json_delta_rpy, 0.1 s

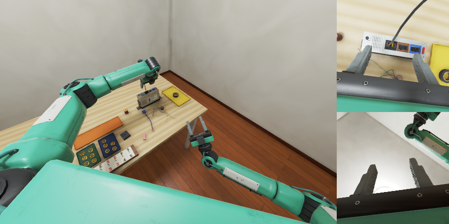R 503 -41 218, 64 51 57, -25 84 -48, 60. L 772 311 210, 32 39 -86, 77 -64 0, 75. Camera 133 17 684, 65 14 -75, 21 -98 0

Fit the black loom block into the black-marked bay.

{"left": {"position": {"x": -10.0, "y": -11.9, "z": 13.7}}}
